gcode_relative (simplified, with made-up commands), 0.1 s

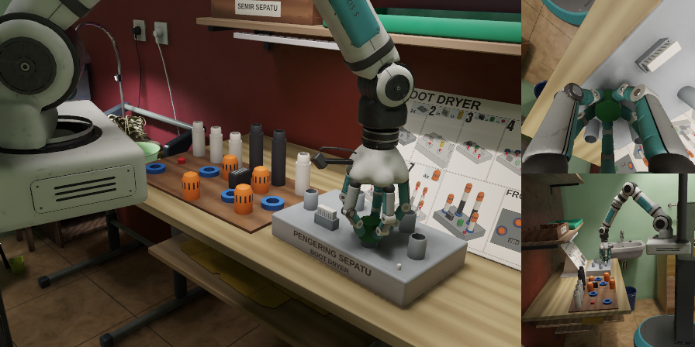R 549 -133 855, 0 0 -100, 100 4 0, 32, tips 0 -25 146, 23 -8 146, 14 20 146, -14 18 146, -22 -7 146. Base. Camera 0 -692 1254, 47 80 -37, 87 -50 1

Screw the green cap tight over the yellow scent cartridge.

G91 G1 X0.0 Y0.0 Z0.0 A-0.1 B-0.1 C-11.6 S17.2
